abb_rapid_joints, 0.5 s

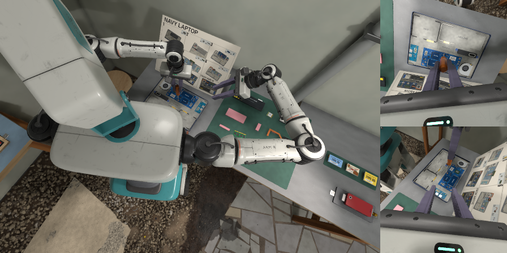R joints 87 86 -92 107 -48 72 -79, 377 -281 176, 0 71 -71, 100 0 0, 44. L joints 91 -3 -89 84 91 -91 -94, 392 -95 143, 0 0 -100, 3 100 0, 20. Torso joints 387. Base. Camera -73 -191 940, 33 1 -95, 12 -99 3
T_ROB_R: MoveAbsJ [86.5,86.2,-92.0,106.5,-47.6,72.1,-78.8], vmax, fine, tool0;
T_ROB_R: g_MoveTo 44.1;
T_ROB_L: MoveAbsJ [91.1,-3.1,-89.0,84.0,91.3,-90.9,-94.4], vmax, fine, tool0;
T_ROB_L: g_MoveTo 20.1;
Set_torso [386.8];
Set_base [0.0,0.0,0.0];

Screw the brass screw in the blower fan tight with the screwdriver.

T_ROB_R: MoveAbsJ [86.7,86.2,-91.5,106.6,-47.5,72.5,-78.3], vmax, fine, tool0;
T_ROB_L: MoveAbsJ [91.8,-3.3,-89.1,83.7,91.6,-90.7,-26.3], vmax, fine, tool0;
T_ROB_L: g_MoveTo 9.6;
Set_torso [382.6];
